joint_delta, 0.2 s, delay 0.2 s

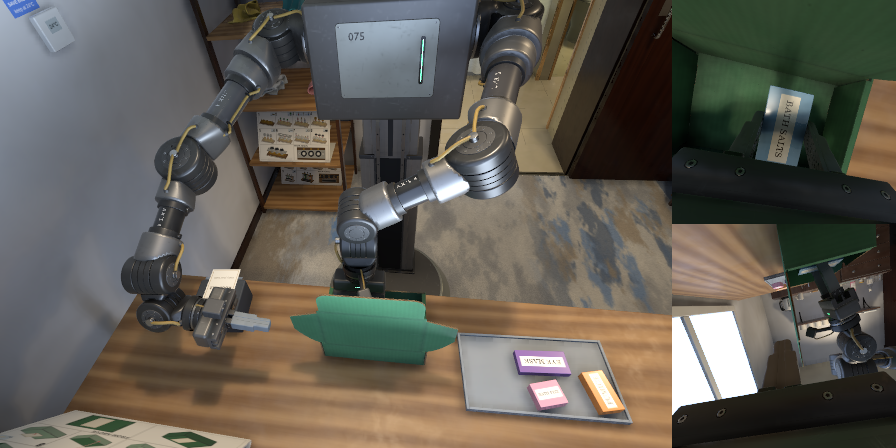R joints 68 27 -93 32 -43 79 23, 636 -206 177, -2 98 -17, -100 -2 0, 0. L joints 80 -8 -114 75 -64 -22 -5, 535 -31 61, 30 1 -95, 2 -100 0, 50. Torso joints 848. Base. Camera 949 57 817, -67 -18 -72, -16 98 -10

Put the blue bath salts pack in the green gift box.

R500500500501500500500501 L459490473442545488458512
